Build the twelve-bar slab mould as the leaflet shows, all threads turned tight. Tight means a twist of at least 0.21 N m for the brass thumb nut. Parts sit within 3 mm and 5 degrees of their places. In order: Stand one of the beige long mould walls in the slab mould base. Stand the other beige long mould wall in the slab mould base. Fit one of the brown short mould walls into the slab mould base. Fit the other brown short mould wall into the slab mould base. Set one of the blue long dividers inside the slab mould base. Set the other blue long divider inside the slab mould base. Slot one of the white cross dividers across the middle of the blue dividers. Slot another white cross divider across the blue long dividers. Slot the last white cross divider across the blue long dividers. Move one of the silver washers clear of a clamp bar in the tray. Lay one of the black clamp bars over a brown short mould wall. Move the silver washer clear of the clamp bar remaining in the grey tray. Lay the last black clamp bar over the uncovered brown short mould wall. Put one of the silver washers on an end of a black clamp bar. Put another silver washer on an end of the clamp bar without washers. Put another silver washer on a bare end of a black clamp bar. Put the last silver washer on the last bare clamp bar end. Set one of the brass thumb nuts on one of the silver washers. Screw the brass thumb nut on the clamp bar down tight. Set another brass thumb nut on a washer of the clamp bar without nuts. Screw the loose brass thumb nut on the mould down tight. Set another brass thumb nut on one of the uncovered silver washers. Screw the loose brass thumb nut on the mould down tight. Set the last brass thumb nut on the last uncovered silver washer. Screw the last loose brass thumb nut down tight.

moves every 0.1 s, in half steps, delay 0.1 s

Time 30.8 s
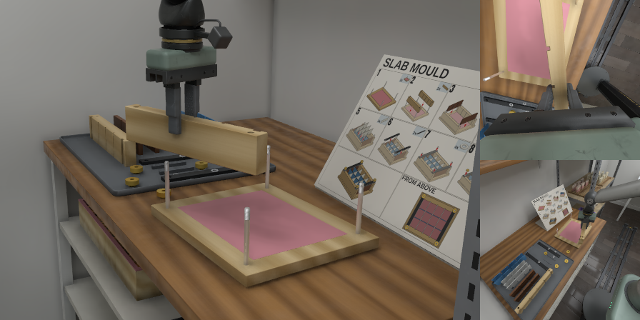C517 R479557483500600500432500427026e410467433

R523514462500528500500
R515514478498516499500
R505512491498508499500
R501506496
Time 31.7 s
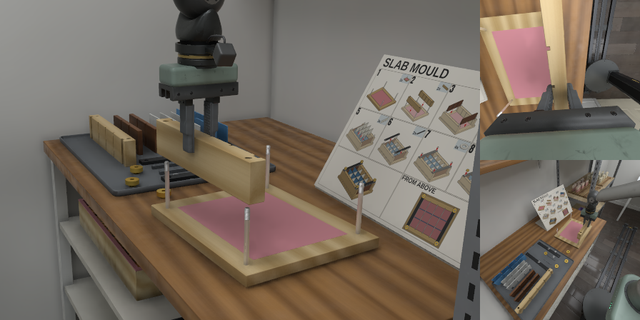C517 R485561474500600500416500446026e412469432

R502512501
R502514501
R500512500
R498516499
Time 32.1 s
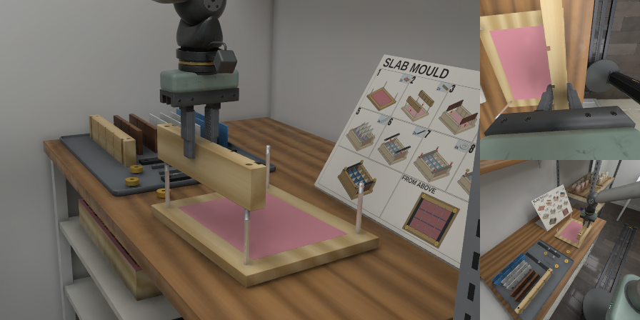C517 R485564474500600500416500446026e413471432

R500522500501500498500
R500534500
R500544500
R502552501
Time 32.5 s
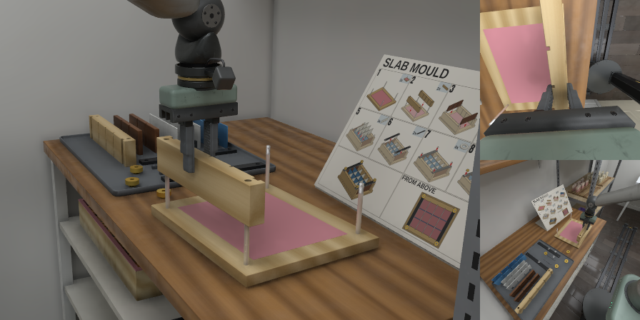C517 R485572474500600500416501446026e415474431

R500552500
R500546500
R499542502
R500528500
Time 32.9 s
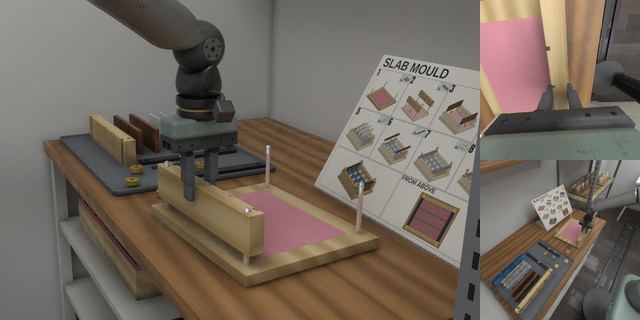C517 R485582474500600500416500446026e418478431

R500516500
R500506500
hold
hold
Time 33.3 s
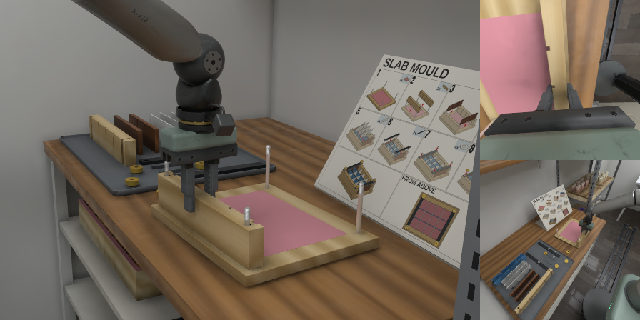C517 R485585474500600501416500446026e420480430

hold
R501500498498500499512
hold
hold
hold
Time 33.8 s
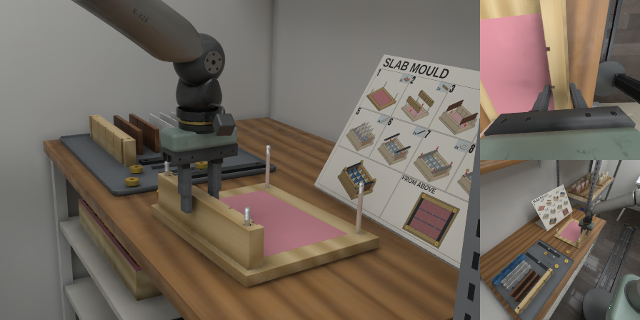C517 R485585474500600500416500446038e420480431

R500490500
R500474500
R498452506
R492430516
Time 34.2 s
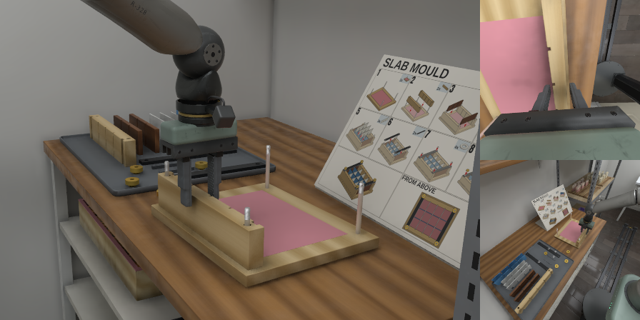C517 R485579474501600500416500446038e418477431

R482426536500500500504
R469440563
R460462583
R456480592500502500500
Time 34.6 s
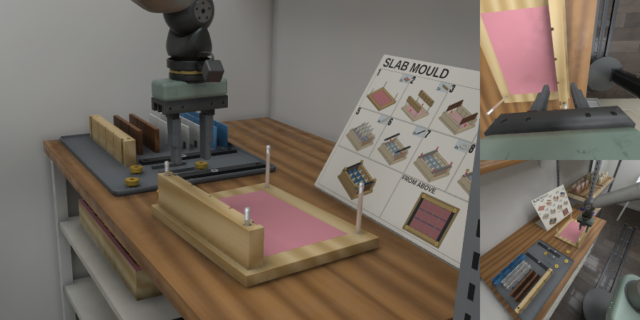C517 R479566487501600500416501446042e414468437

R452492597
R452498597501502503500
R452500597
R454500598
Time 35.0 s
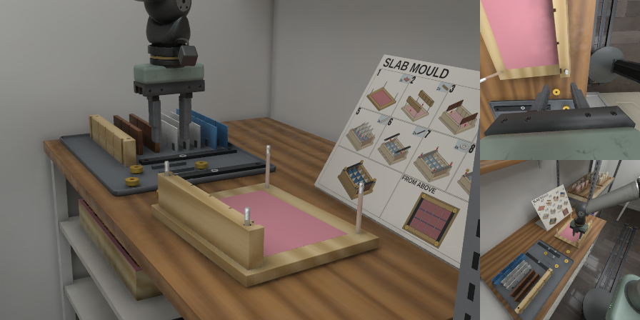C517 R468565508500600500415500447042e416464448

R453500600500502500500
R452500597
R452500597
R452500597
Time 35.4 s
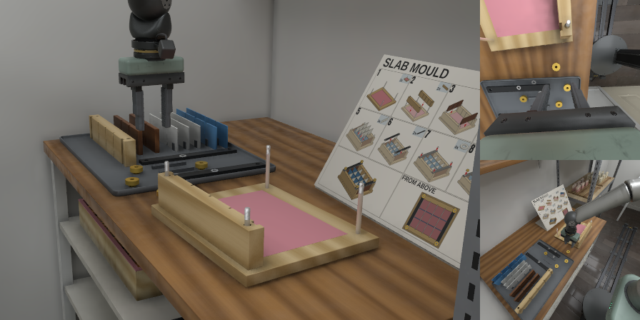C517 R457565530500600500414500448042e419462461

R454500598500502500500
R454500598
R452500597
R452500597
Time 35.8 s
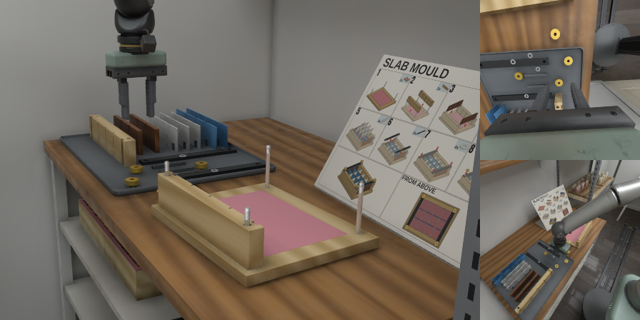C517 R446565552500600499414500449042e421463477

R452500597502502501500
R452500597
R452500597
R454500598500502500500
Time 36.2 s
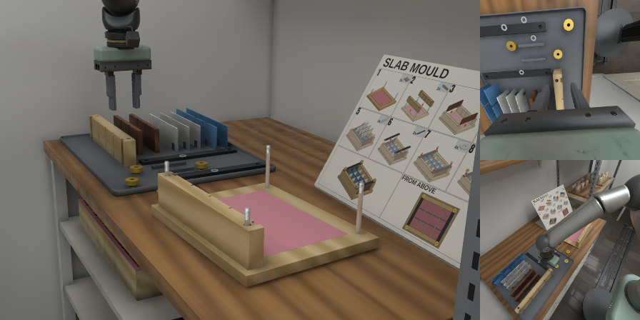C517 R436565574500600500413500450042e423466494

R458502589e514536565
R463508574e541568539
R470510561e564606524
R473512554e574644520
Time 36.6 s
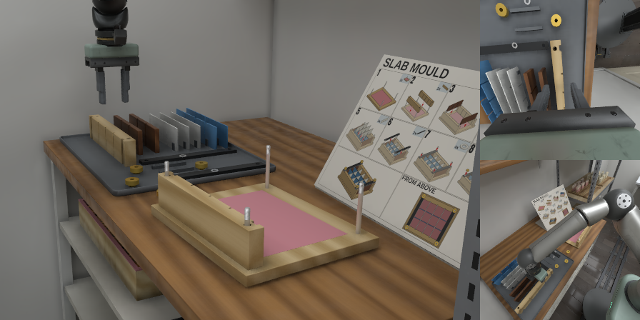C517 R427567591500600500413499451042e430481505

R481514540e566662517
R494512521501502498500e545642511
Re520578503
hold
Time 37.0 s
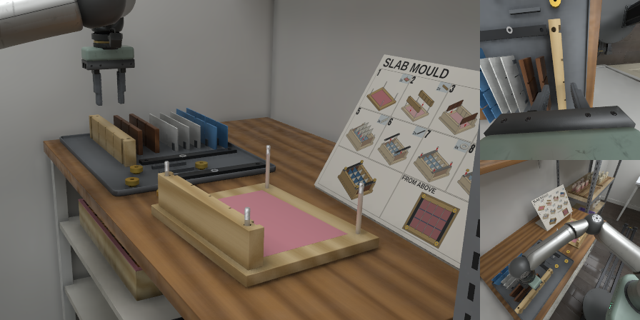C517 R425569597500600500413500451042e440509508

hold
R500500500
hold
R500502500
R500512500e499492497
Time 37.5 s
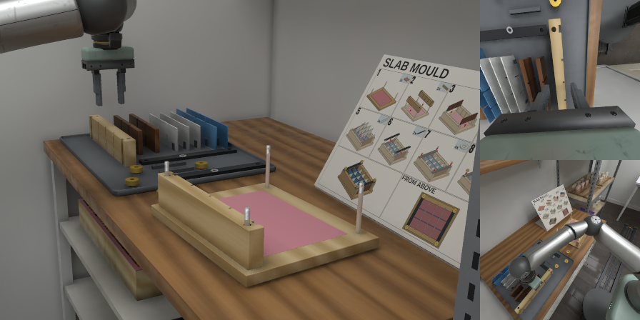C517 R424569597500600500413500451042e440509508

R501526498e499490497
R503540499e501500498
R503550497501500503500e503510499
R503550499e504522500
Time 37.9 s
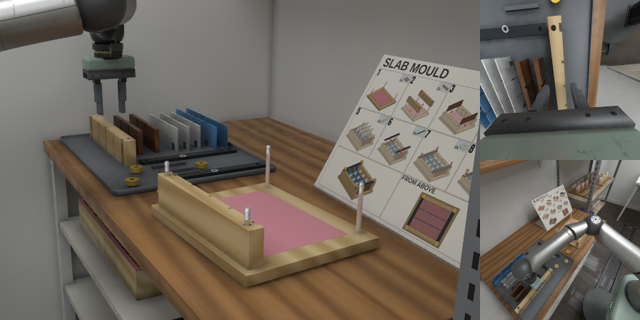C517 R425577596500600500413500451042e440509507

R503544499e506532500
R500540500e506534502
R500536500e504530500
R500528500e503528503
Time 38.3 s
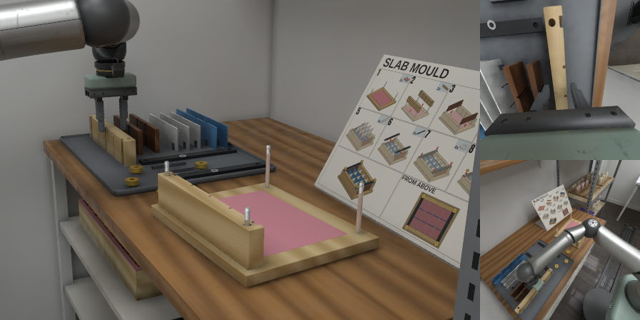C517 R425586596499600500413500451042e442516508

R500518500e503518499
R500508500e501510503
hold
hold
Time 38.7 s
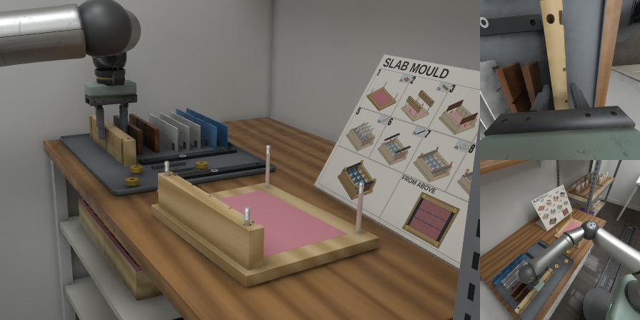C517 R425589596499600500413500451042e442518508

R500500500500500500460
R500500500500500500460
R500500500500500500465
hold
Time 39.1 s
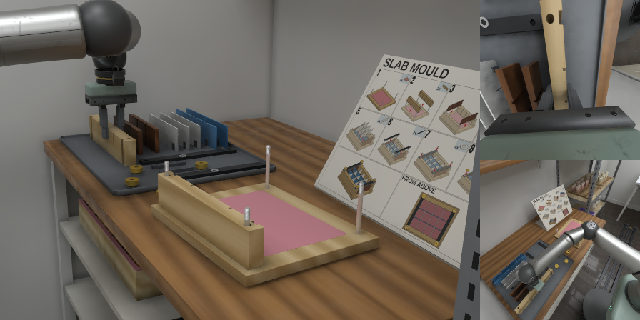C517 R425589596499600500413500451026e442518508

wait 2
R501484498e497482501
R501462498e494458498
R500432500e490436498
R502410501e484420496
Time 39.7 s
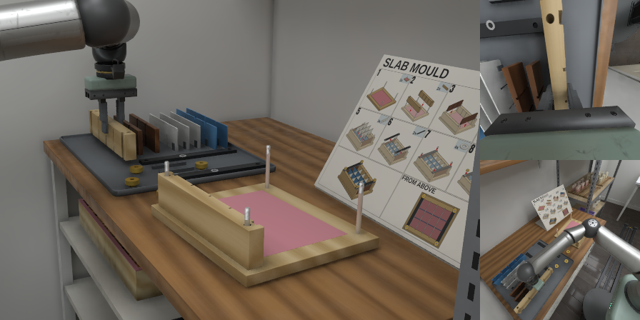C517 R425581596500600500413500451026e441510507

R507404492e476402489
R517408483e471396480
R537422465e483424461
R557442447
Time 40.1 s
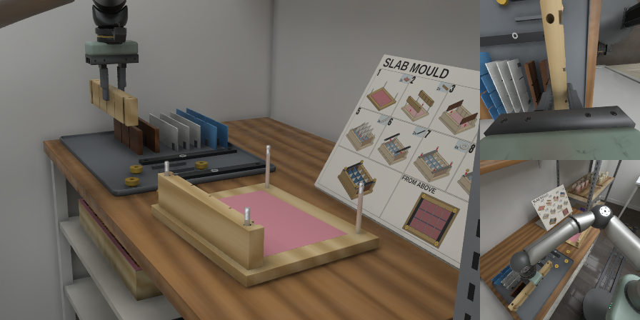C517 R430561592500600500413500451026e436490502

R570464435500498500500
R575480428
R577492427e512504430
R578496425500498500500e511510431
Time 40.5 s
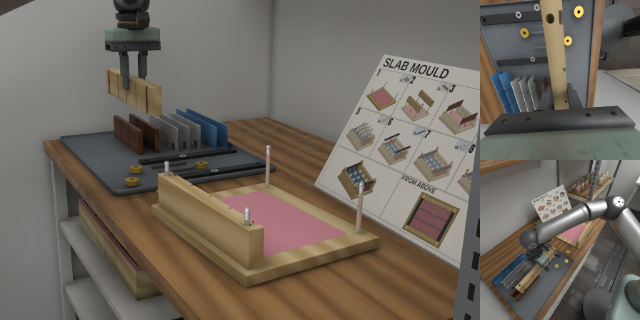C517 R446556576500600500413500450026e438488487

R578500425e506508434
R578500425e504508439
R578500425e502510443
R580498425500498500500e501510447
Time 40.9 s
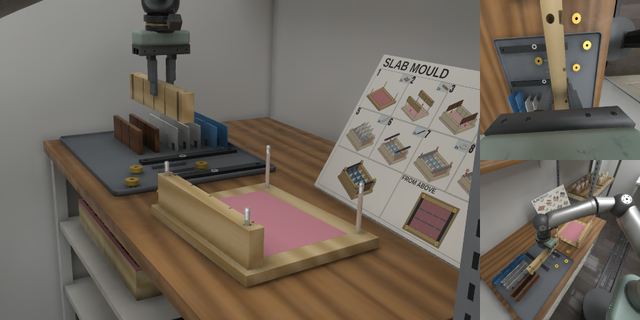C517 R464556560499600500414500449026e439490473

R578498425e501510453
R577498427e499512457
R578500425e499512463
R578500425e499514468
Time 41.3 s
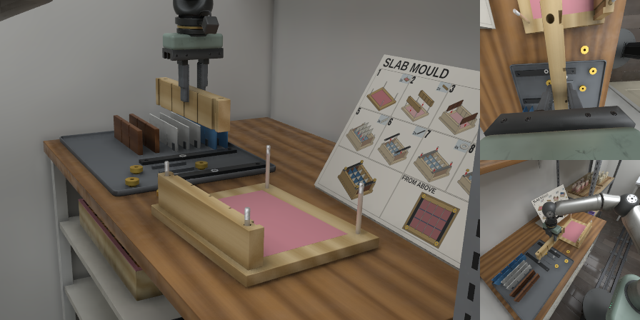C517 R479556545499600501414500448026e440492465

R578498425500498500500e502516473
R579498427e500518477
R580500425
R578500425501500498500
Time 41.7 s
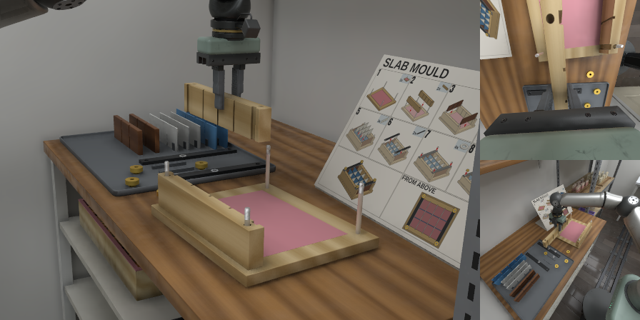C517 R497556528499600501415499448026e440496459

R577498427501498498500
R577498427
R576500429
R574502430
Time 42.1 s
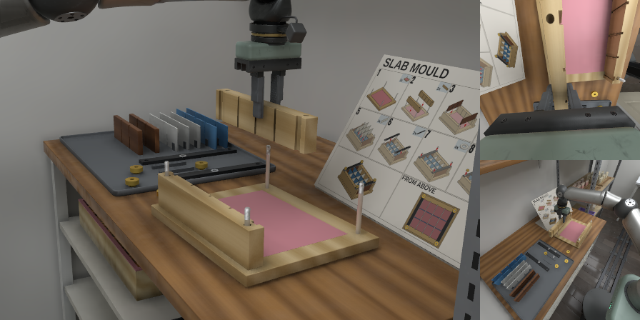C517 R517556510499600501415500447026e442501459

R567504438498498499500
R557508447
R543512461
R533514470
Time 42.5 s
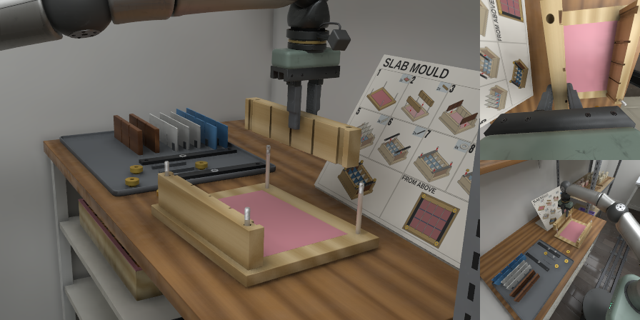C517 R529559498499600501416500446026e445507468

R519514484
R508510495
R503506499
hold
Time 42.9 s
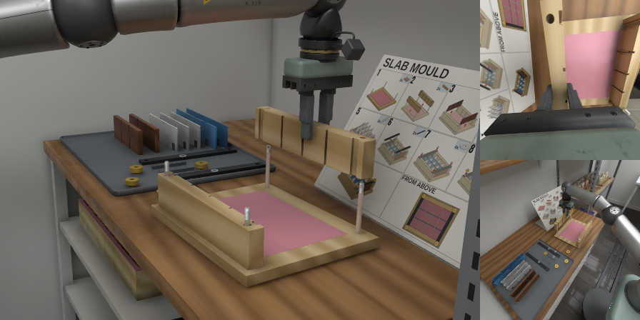C517 R532561495500600500416500446026e445510471

hold
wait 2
R501502496
R504508495
R503512497
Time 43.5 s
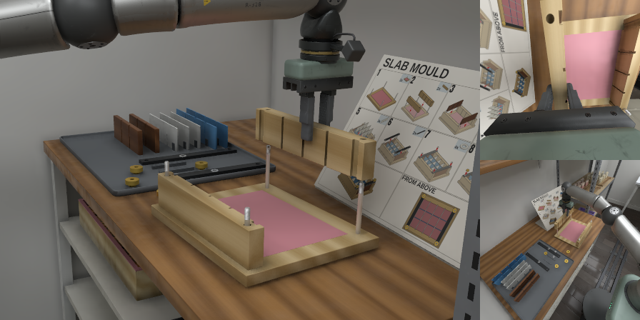C517 R532562495500600500416500446026e446511472

R500512500
R500514500501500498500
R500522500
R501534498
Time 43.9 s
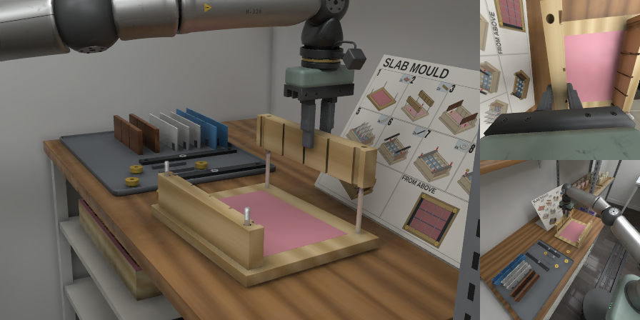C517 R533566495500600500416500446026e446512469

R500546500
R500552500
R500550500
R500546500
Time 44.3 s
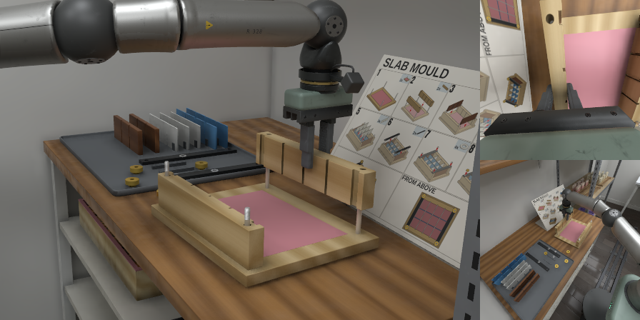C517 R533576495500600500416501446026e446518468

R500540500
R500530500e501504503
R500518500
hold
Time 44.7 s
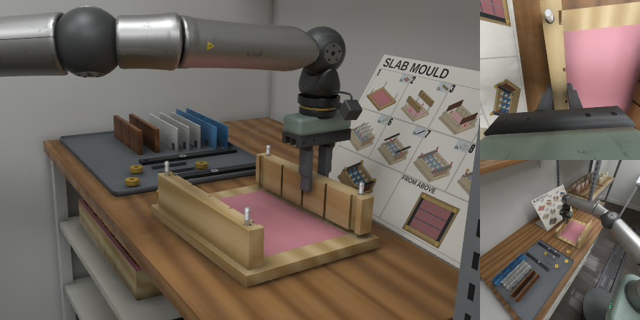C517 R533584495500600500416500446026e446520467

hold
R500498500
hold
R500500500500498500512
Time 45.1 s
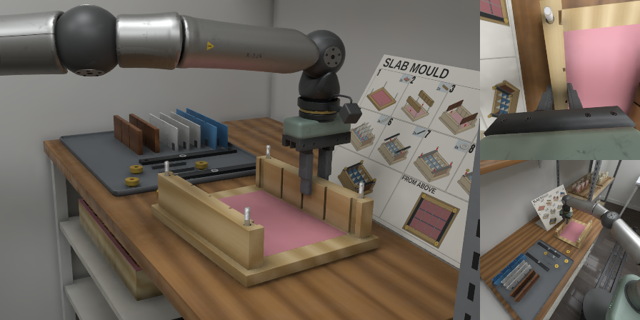C517 R533585495500600500416500446026e446520468

hold
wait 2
R500498500
R500484500
R497466501
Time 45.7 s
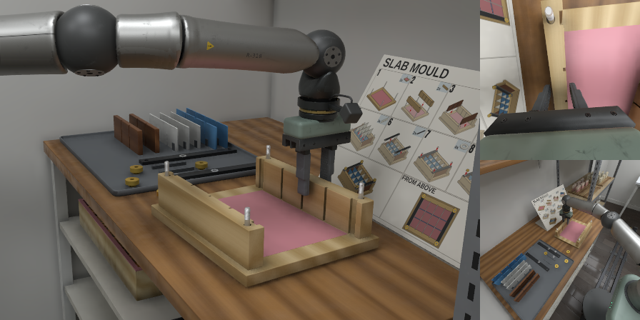C517 R533584495500600500416500445038e446519468

R491442501
R483422500500502500490
R461420502
R436432506
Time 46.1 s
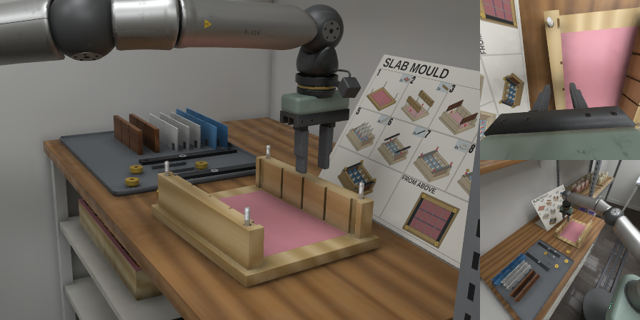C517 R530570495501600500416501446028e444508461

R419444505
R407452509
R402458510
R400460509
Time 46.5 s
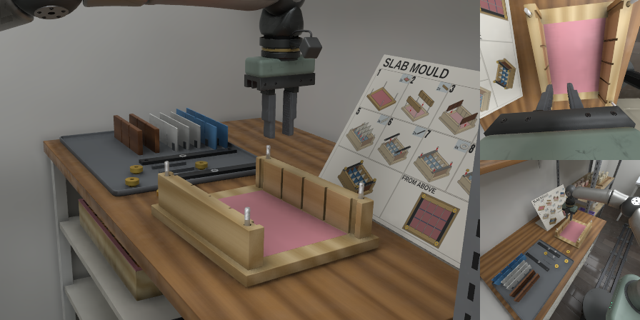C517 R511558496501600500416501446028e434493444

R400464509
R400464509
R400462509
R402462510501502503500
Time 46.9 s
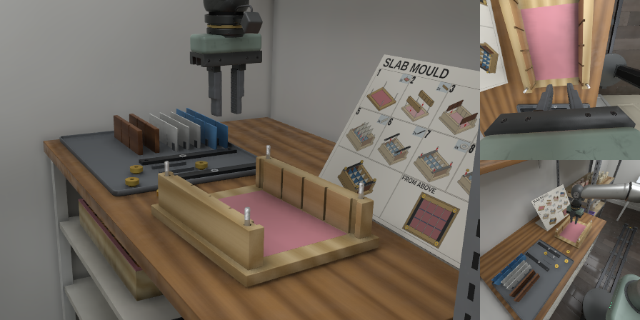C517 R492551498501600500416501446028e426483436

R402464510e449458472
R402464510e446460473
R400464509e445458477
R402464510e443460481
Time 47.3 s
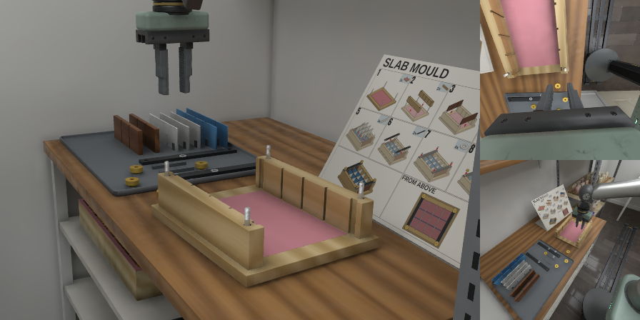C517 R470543500501600500415501447028e413473430

R415468508e450466485
R429472507e457474488
R450480507e471484491
R471488504e484492496
